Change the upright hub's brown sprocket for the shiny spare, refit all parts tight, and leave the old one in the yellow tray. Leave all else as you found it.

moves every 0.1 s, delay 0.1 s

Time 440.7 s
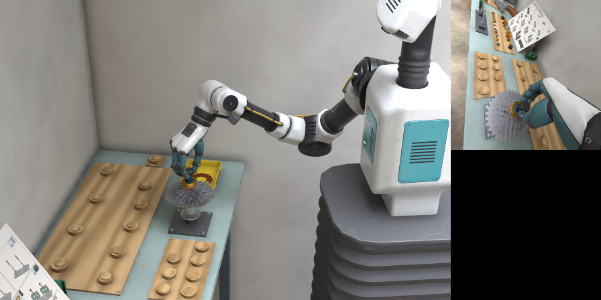C531 R478755648500600499422499438016t515531624i523562625m506563625r491541557l479541552e566741671

R500499499501522500500t505533485i498485494m499484492
R500498499500522500500t504526490i498488496m500487494r499501499
R500498499500522500500t504528489i498488496m500486494r500502499
R500498499500521500500t505531487i498486495m500485493
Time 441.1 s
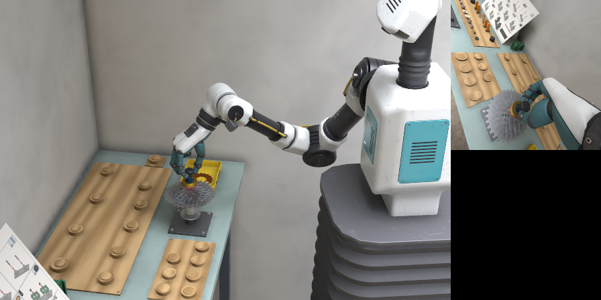C531 R478755647500600499406500465016t514531624i524562625m505562625r490542556l478541551e569746663

R500498499501521500500t505535484i498484494m500483492
R500498499501522500500
R500498499501522500500t507534485
R500498499500522500500i496485494
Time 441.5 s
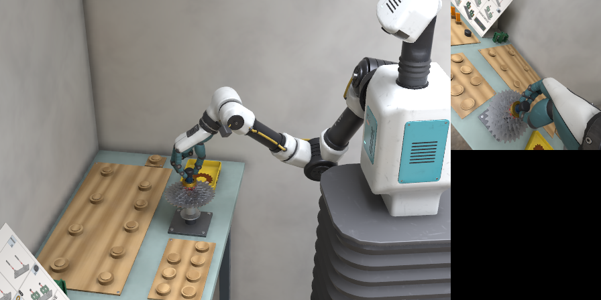C531 R478755647500600500401500489015t511532624i525561625m506563625r490543556l478541551e568750655

R500498499500521500500
R500498499500522500500t511534485
R500498499501522500500
R500498499501522500500
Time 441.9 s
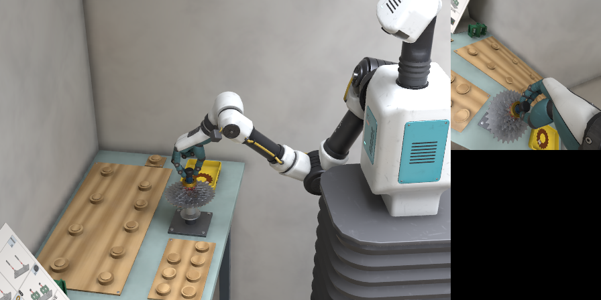C531 R478755647500600499401500517015t511532624i525561625m506563625r490543556l478541551e567753642

R500498499501521500500
R500498499500521500500t513535484
R500498499500522500500
R500498499500521500500
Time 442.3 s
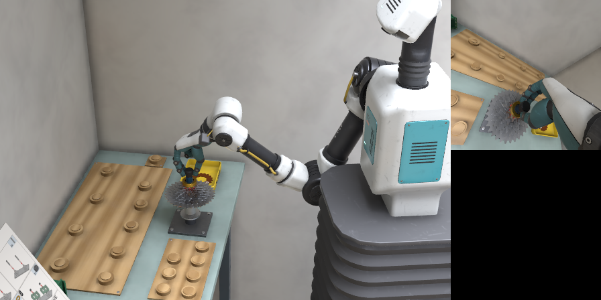C531 R478755647500600500410500543015t509532624i525561625m506562625r490543556l478541551e564753631

R500498499501517500500
R500498500501512500500t515535484i496485494
R500498500500509500500
R501498500500507500500
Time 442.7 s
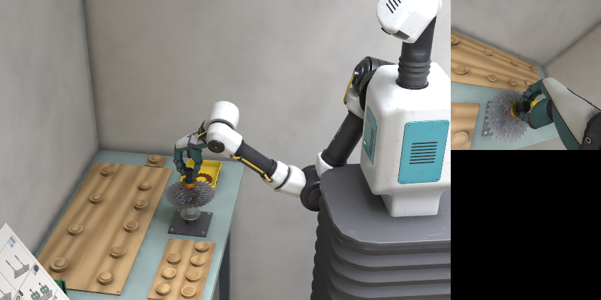C531 R478755647499600500421499561015t510532624i524561625m506563625r490543556l478541551e562753624

R501498500500507500500
R501498500500507499500t515536483
hold
R501498500500503500500
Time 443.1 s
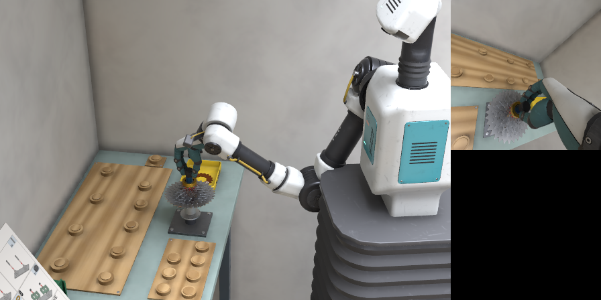C531 R478755647500600500426500568015t511531624i523561625m506562625r490543556l478541551e561752622

hold
Rt516536483
hold
Rt508519494i499492497m499491496
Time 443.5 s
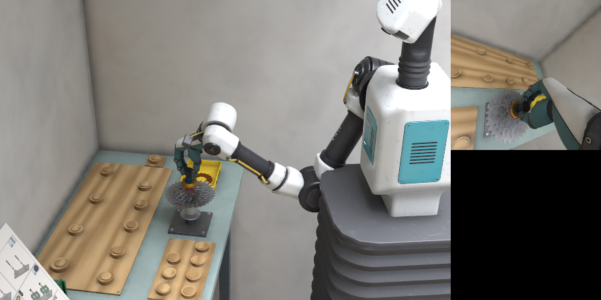C531 R478755647500600500427500568015t513531624i523561625m506562625r490543556l478541551e561752622

Rt498500500i500499500m500500501
Rt498498500i500502500m500502500
R501499499t499496500i499504500m500504500
Rt501491499i500510500m500509499r500499502l500499501
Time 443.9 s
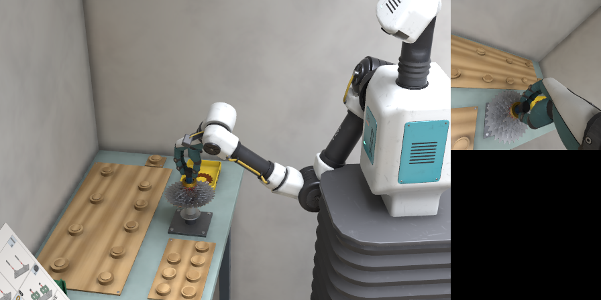C531 R478755647500600500427500568020t512528625i524563625m506564626r490543556l478541551e561752622

Rt502491499i500512500m500507500r500496503l501497503
Rt502495500i500506501r500499505l500498505
Rt502500500r500499503
Ri500498500r500501505l500500502
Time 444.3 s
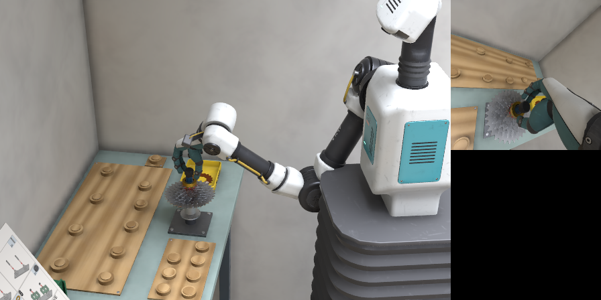C531 R478755647500600500427500569037t514520624i523573625m506571625r490541560l478539555e561752621

Rr500499505l500501503
R501498500500491500500r500499505
R501498500500476500500r500500502
R502498501501462500500r500500501l501500501
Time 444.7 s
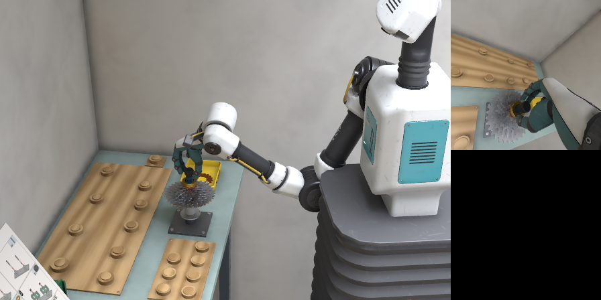C531 R478755647500600500423500564034t515522624i524571625m506571626r490540565l478540558e561752622

R502498500500456500500
R502498499500455500500
R501498499500455500500l500499501
R501498498500455501500
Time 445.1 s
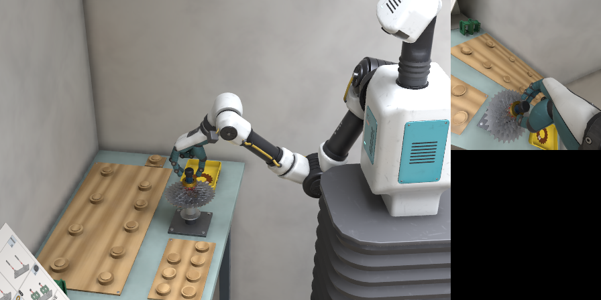C531 R478755648501600501401500513034t515522624i524571625m506571626r490540566l479540558e566753639

R500498498499455501500
R501498498499454500500
R501498499499455500500
R500497499499464500500
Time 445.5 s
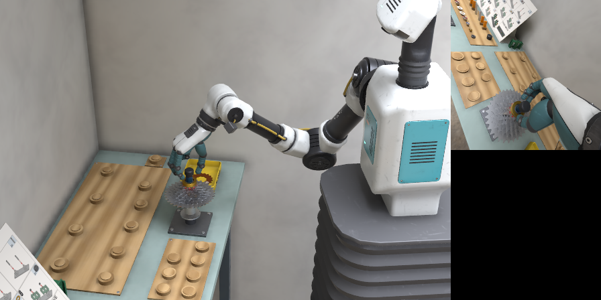C531 R478755647500600501411500455034t515522624i524571625m506571626r490540566l478539559e568746662

R500497499499480500500
R500497499
hold
hold
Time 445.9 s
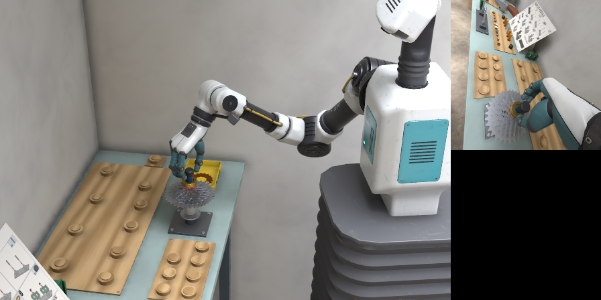C531 R478755647500600500425500434034t515522624i524571625m506571626r490540566l478539559e566741670

Rt500504500i500496500m500495500
hold
Rt500504500i500496500m500494499
Rt500504500i500496500m500494499
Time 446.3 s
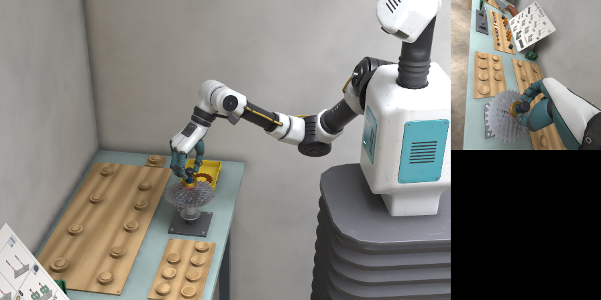C531 R478755648500600500424500435027t515525624i524568625m506567626r490540566l478539559e566741671

Ri500496500m500495500
Rt500503500i500496500m500496500
R501499499t500504500i500496500m500501500
Rt501500500i501500500m500499499
Rt501512496i499495498m500493497r500500499l500500499
Rt503524492i498489496m499486495r500500497l501500497
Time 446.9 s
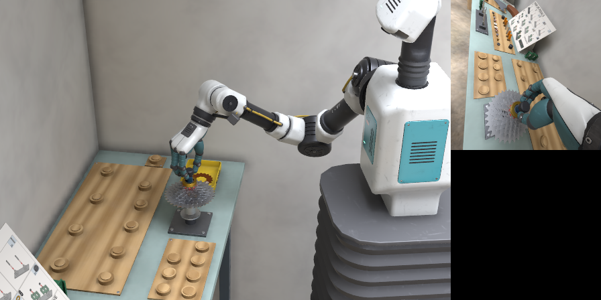C531 R478755648500600500424500435021t515528624i524564626m506564625r490540566l478539559e566741671

Rt502523492i498488496
Rr500500497l501501497
Rt503525490i498488496m500486494r500500497l501501498
Rt504528488i497486495m500485493l501501498
Rt504529488r500500497l500500498
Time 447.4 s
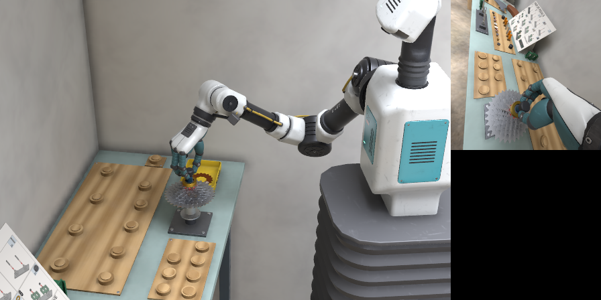C531 R478755648500600500424500435016t514531623i524562625m505562625r490540561l479540555e566741671

Rt505531487i497484494m500483492r500500497l500500498
Rl500500498
Rr500501497l500501498
hold
hold
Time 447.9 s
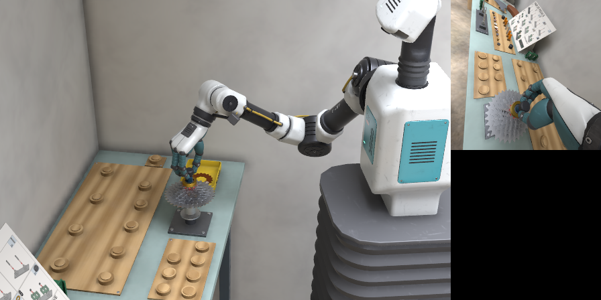C531 R478755648500600500424500435016t514531624i524562625m506562625r491541558l479540552e566741671

R501498499500508500500t505531486r499501499l500501499
R501498499500517500500
R501498499500522500500
R501498498500523500500r500502499
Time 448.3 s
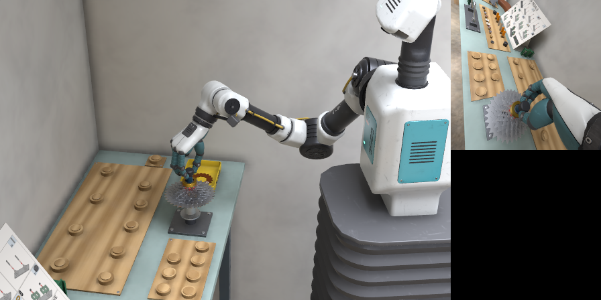C531 R478755648500600500417500445016t513531623i524562625m506562625r490542556l478542551e567742669

R501498498500523500500
R500498499501523500500
R500498499501522500500
R500498500501522500500t511531486
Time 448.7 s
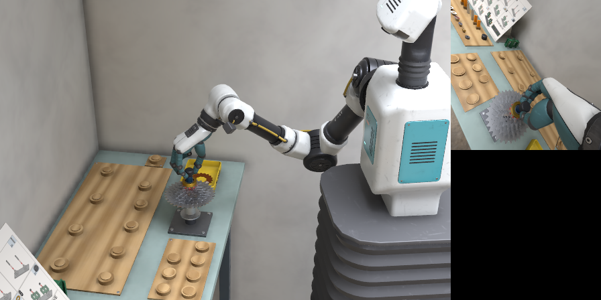C531 R478755647500600500404500471015t510531623i524561624m507563625r490543556l478542551e569747661

R500498500500523500500
R500498500501523500500
R501498500501523500500t515531486i497487495m498481491
R501498500501522500500
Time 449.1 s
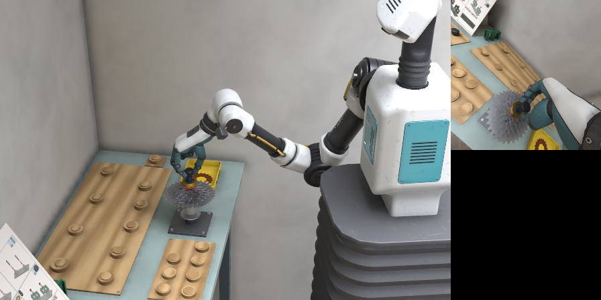C531 R478755647500600500400500500014t508532623i524560624m507563625r490543556l478542551e568751650

R501498500501517500500t517531486
R501498500501513500500
R501498500500509500500t518531486m500482491
R501498500500508500500
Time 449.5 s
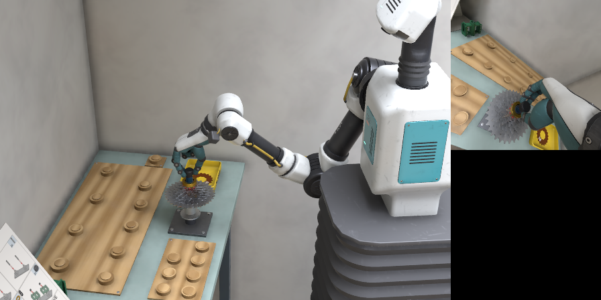C531 R478755647499600500402499521014t508532623i524560624m505562625r490543556l478542551e566753639

R501498500500508500500t519531486i496485494
R501498497500509500500
R500498496500514500500t517531486i497483493m499486493
R500498496500518499500
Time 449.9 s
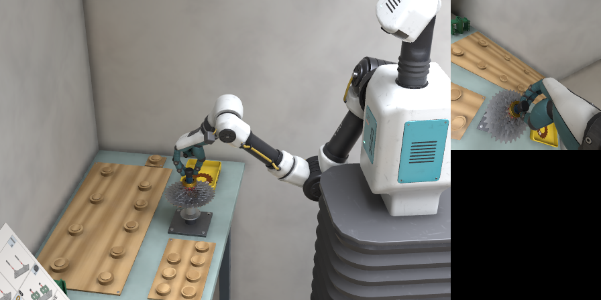C531 R478755648499600500405499531014t510532623i524562625m507560624r490543556l478542551e566753636

R500498496500516500500t519531485
R500498496500512500500
R500498496500509500500t521531485i496483493m498485492
R500498495499508500500
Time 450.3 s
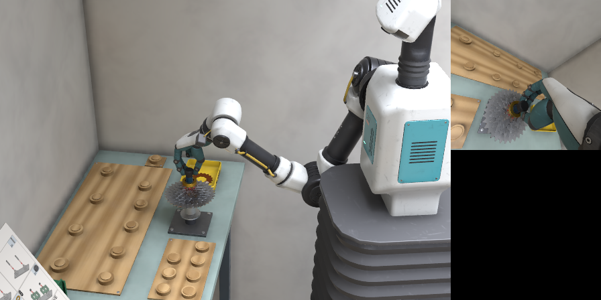C531 R478755649500600501413500549011t510534622i525562625m507556623r490543556l478542551e564753628

R499498494500507500500i496481492m498490495
R498498494500508500500
R498497493499513500500i495479491m499496498
R497497494499517500500m500499500
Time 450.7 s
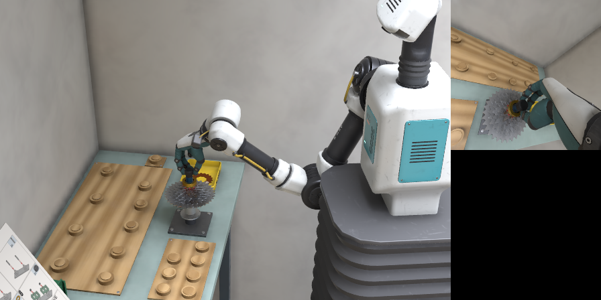C531 R479755649500600501418499557007t511535622i525563625m505551621r490543556l478542551e563753626

R497498494499513501500
R496497493t508526488i500483494m500495497
hold
R495497493499500500500
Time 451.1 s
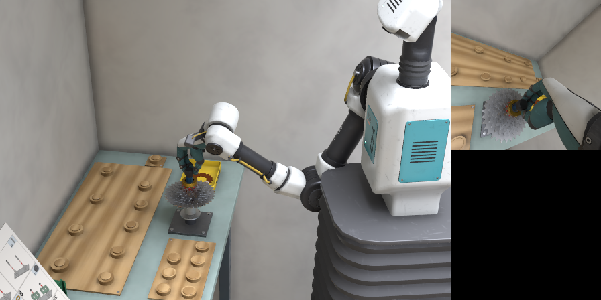C531 R479755649500600501427499568004t509538621i522564625m505550620r490543556l478542551e562752622

Rt511526489i498479493m500494498
hold
R499499498500500500500t510527488m500493497
Rt510528487i497478492m500492496
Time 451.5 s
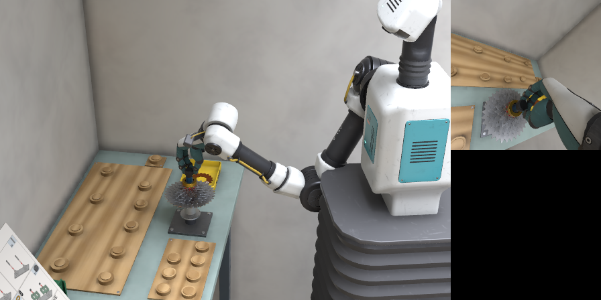C531 R479755649500600501428499569003t508539621i524563626m505550621r490543556l478542551e561752621

R499499497500499500500
hold
R500499499500500500500
hold
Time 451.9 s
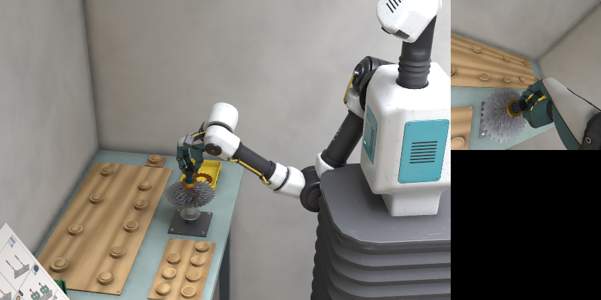C531 R479755649500600502428499570001t509540621i525562626m504549621r490543556l478542551e562752622

hold
Rt510526487
Rm500492496
R501498499500500500500t510525487
hold
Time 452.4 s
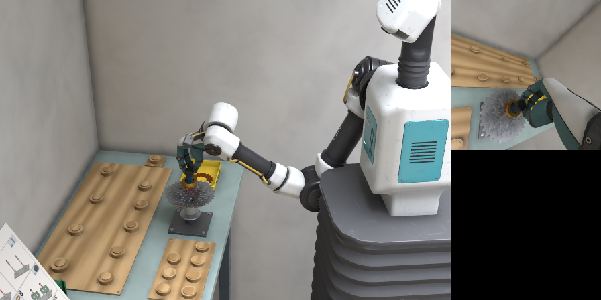C531 R479755650500600502429498570000t509541621i525560625m503550621r490543556l478542551e562752622

Rt510523487m502493496
Ri495482493m502493496
Rt509519489
Rt509517490i496483493m502493496
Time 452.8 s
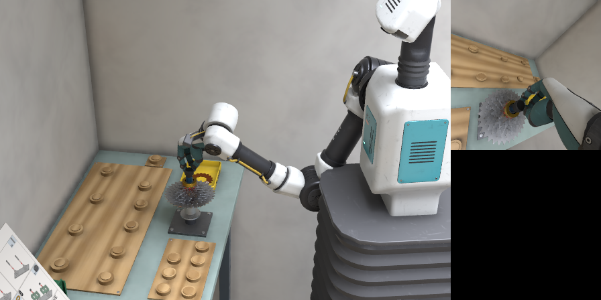C531 R479755651500600503430498571000t511546619i525558625m502551622r490543556l478542551e562752623

Rt505502498i499493497m502499499r500499502l500499501
Rt501478507i500506500m501517505r500498506l501499503
Rt501465509i501513500m501525506r500496507l501498507
Rt501463510i501514501m501524505r500498507l500499505
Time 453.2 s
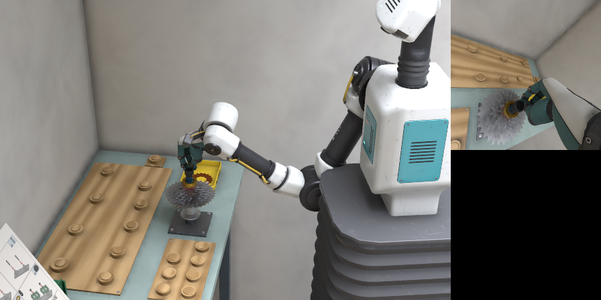C531 R479755651500600503430498571000t515553614i523559625m503555622r490541559l479541553e561752623

Rt502460510i500510501m502513502l500499503
Rt505464506r500501503l500500502
Rt501490502
Rt499505500m501500500l500500502
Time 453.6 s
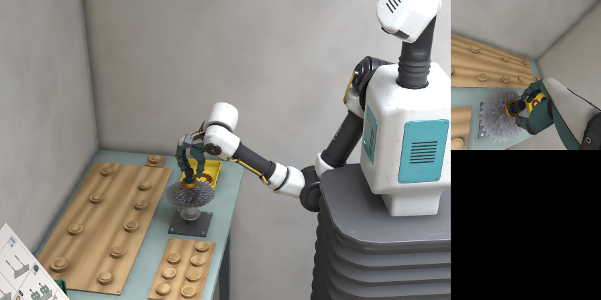C531 R479755650500600503429498571043t516514624i524571626m505573626r490540565l479539557e561752622

Rt499511500m501499500
R500499499499496500500
R499498495498483500500t500505500
R497498492498471500500t499503500
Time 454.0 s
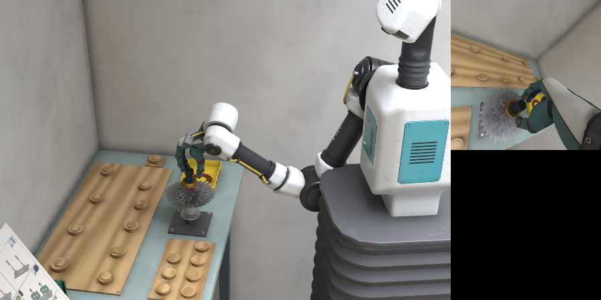C531 R479755650500600502427499568037t516520624i524571626m506572626r490541566l478539559e562753624

R497498492499462500500
R499498495500458500500
R500498498500456500500
R501498499499456500500
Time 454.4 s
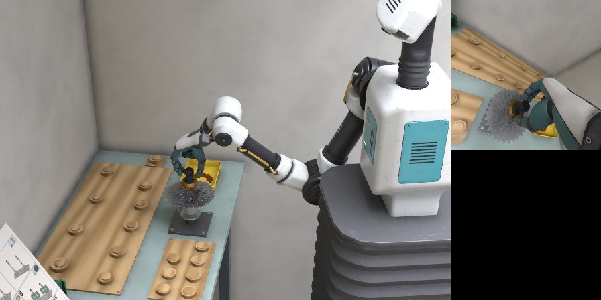C531 R478755648500600501403500526035t515522625i524571626m507572626r490541566l478539559e566753640

R501498499499455500500
R501498499499455500500
R501498498499455501500
R501498498499456500500
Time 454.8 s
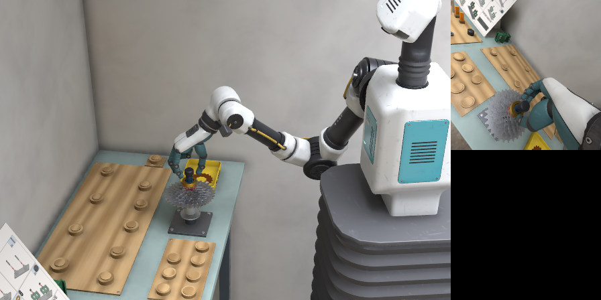C531 R478755648500600501403501475035t515522625i524571626m507572626r490541566l478539559e568748658

R501498499499466500500
R500497499499482500500
R500498499
hold
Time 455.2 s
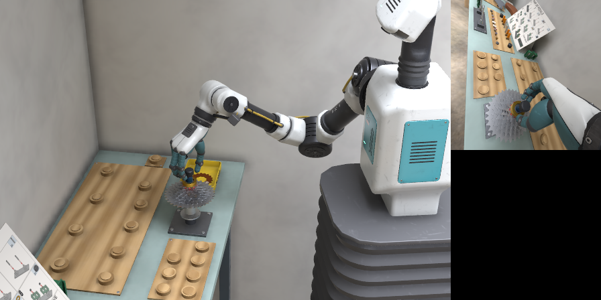C531 R478755648500600500424500435035t515522625i524571626m507572626r490541566l478539559e566741670

hold
Rt500505500i500494500m500494500
hold
Rt500505500i500494500m500494500
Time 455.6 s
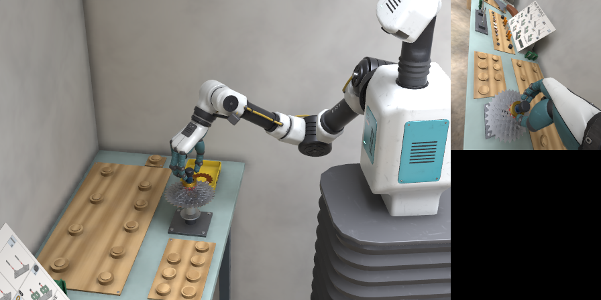C531 R478755648500600500424500435030t515524625i524569626m507569626r490541566l478539559e566741671

Rt500505500i500494500m500494500
Rt500505500i500494500m500494500
Rt500505500i500498500m500496500
Rt500501500i500497499m500497499
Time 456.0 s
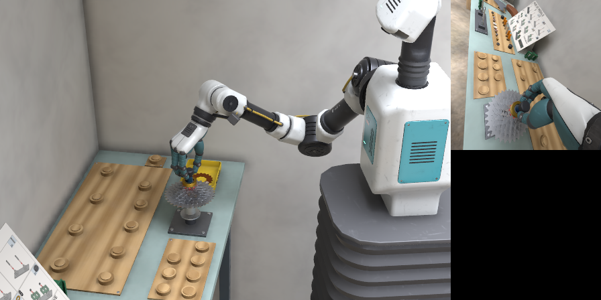C531 R478755648500600500424500435019t515529625i524563626m507563627r490541566l478539559e566741671

Rt501515495i499491497m499492496r500500499l501500499
Rt503527489i498484494m499486493r500500497l501500497
Rt504534485i497481493m499482491
Rr500500497
Ri496481493m499482491r500500497l500500498
Rl500500498
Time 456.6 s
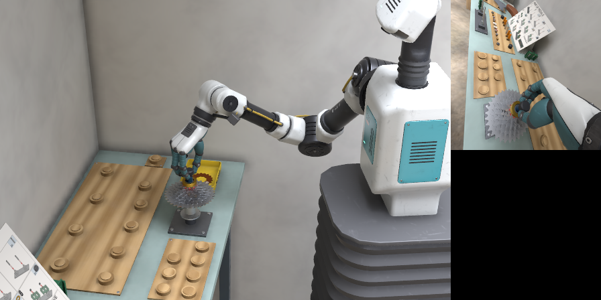C531 R478755648500600500424500435015t515532624i525562626m507562625r490540562l479539556e566741671

Rt504533485r500500497l500501498
Rr500500497l501501498
hold
Rr500501497l500501498
hold
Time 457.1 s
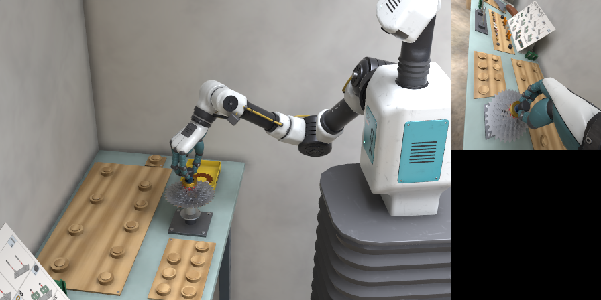C531 R478755648500600500424500435015t515532624i525561626m506562625r490540559l479540553e566741671

hold
Rr499501499l500501499
hold
hold
Rm499483492r500501499
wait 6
R500497499i495481492r500501500
hold
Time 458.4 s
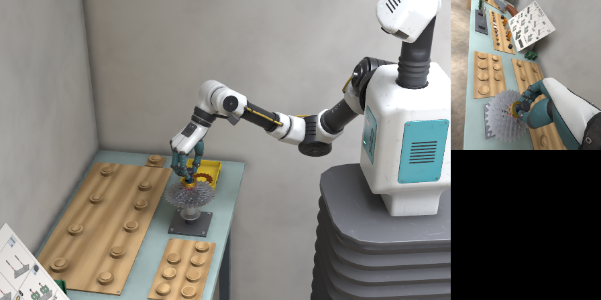C531 R478755648500600500424500435015t515532624i525561626m505562625r490543556l478542551e566741671

hold
hold
R500497499500508500500
R500497499500516500500
R500497499501522501500
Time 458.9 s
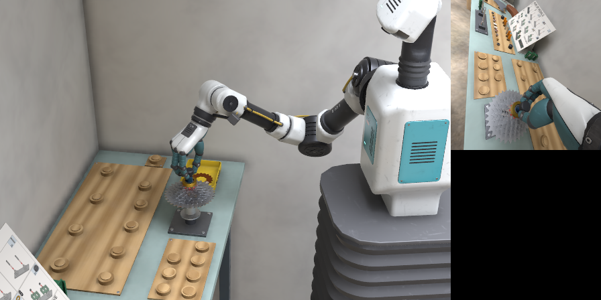C531 R478755647500600499421500439015t513531624i522562626m505562625r490543556l478542551e567742669

R500497500501523501500
R500498500501523500500
R500497501500523500500t511533485m500481491
R500497501501524500500
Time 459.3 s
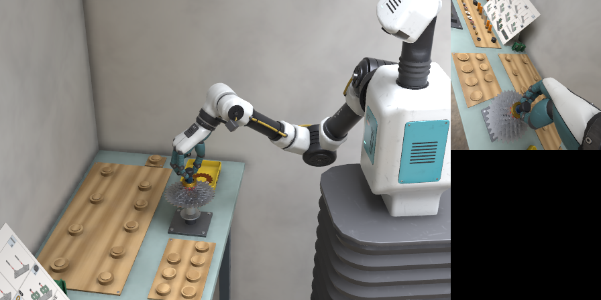C531 R478755647500600500408500460015t509532624i522561625m505563626r490543556l478542551e569746664

R500497501501523500500
R500497500501518500500t514533485
R501497499501513500500
R501497500501509500500t516533485m501484492
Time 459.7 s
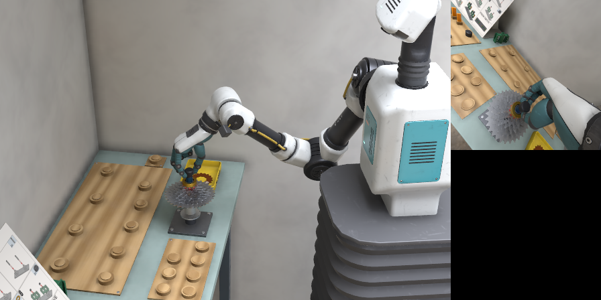C531 R478755647500600500401500489014t507532623i523561625m504561625r490543556l478542551e568751652

R501497500500508500500
R501497500500508500500t518533485i498481492
R502497499500508500500
R501497499501508500500t519533484i497480492
